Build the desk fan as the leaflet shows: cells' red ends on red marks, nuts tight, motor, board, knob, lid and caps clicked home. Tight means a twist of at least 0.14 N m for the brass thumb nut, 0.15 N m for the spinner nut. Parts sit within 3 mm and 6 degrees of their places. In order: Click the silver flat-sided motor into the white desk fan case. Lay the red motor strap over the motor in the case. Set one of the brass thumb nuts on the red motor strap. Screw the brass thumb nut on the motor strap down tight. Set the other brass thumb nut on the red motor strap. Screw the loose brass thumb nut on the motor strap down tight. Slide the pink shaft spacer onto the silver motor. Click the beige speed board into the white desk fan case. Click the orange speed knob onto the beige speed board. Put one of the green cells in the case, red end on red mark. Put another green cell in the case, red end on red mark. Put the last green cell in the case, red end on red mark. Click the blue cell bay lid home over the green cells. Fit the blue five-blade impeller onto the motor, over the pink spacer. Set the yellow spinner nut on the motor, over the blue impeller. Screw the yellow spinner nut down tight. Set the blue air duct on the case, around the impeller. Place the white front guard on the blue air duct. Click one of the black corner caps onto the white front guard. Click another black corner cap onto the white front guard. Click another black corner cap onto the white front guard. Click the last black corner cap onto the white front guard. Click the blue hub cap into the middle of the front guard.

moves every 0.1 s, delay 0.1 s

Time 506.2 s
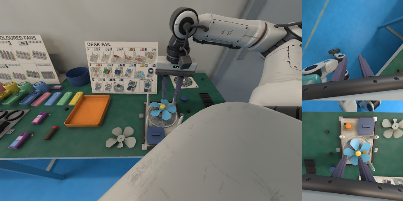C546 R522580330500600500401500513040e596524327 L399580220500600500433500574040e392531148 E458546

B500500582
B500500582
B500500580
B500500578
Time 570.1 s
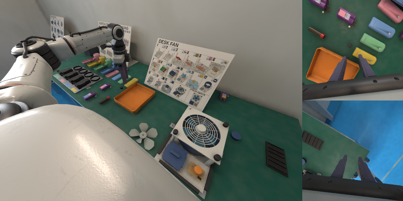C546 R604580224500600500475500403040e613529151 L459596388500600500494500600044e410535330 E540546

L481517497499482500500
L491513498499491500500
hold
L500500500
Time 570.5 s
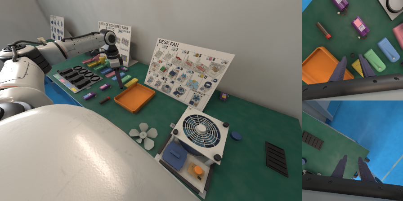C546 R604580224500600500475500403040e613529151 L450602386500600500465500594044e405536326 E540546

hold
L499501500500500500482
L497506499
L495510498
L496507498
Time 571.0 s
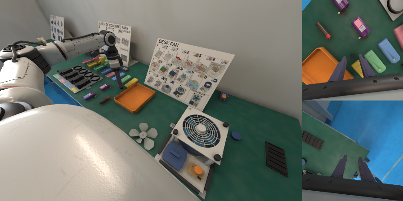C546 R604580224500600500475500403040e613529151 L450603386500600500465500593038e404536326 E540546

hold
hold
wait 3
L500502500
L500504500
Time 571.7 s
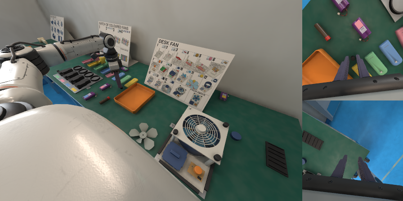C546 R604580224500600500475500403040e613529151 L449605386500600500465500594026e404537325 E540546

L500505500
L500505500
L500505500
L500505500
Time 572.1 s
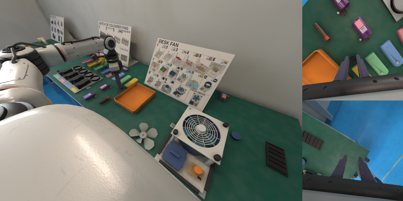C546 R604580224500600500475500403040e613529151 L449607386500600500465500594026e404537326 E540546

L500505500
L500505500
L500505500
L500505500
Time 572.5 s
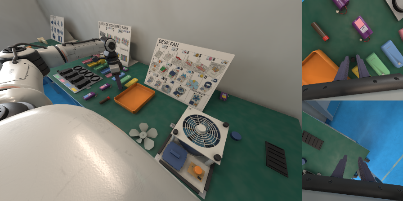C546 R604580224500600500475500403040e613529151 L449609386500600500465500594026e404537326 E540546

L500504500
hold
hold
hold
